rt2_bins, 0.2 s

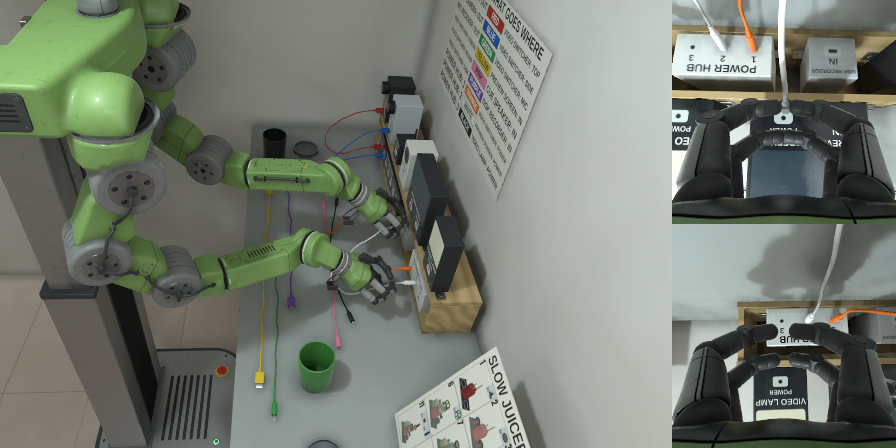R 610 -61 82, 82 2 -57, -3 100 0, 10, tips 18 -13 130, 18 13 130, -18 13 130, -18 -12 130. L 656 87 155, 79 0 -62, 0 100 0, 6, tips 19 12 130, 18 -10 130, -18 -5 129, -18 6 129. Base. Camera 317 -893 1070, 12 73 -68, 99 -8 9

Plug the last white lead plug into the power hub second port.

0 128 128 128 128 128 128 235 128 128 128 128 128 128 128 128 128 128 128 128 135 127 131 126 130 126 255 128 128 128 128 128 128 128 128 128 128 128 128 128 128 128
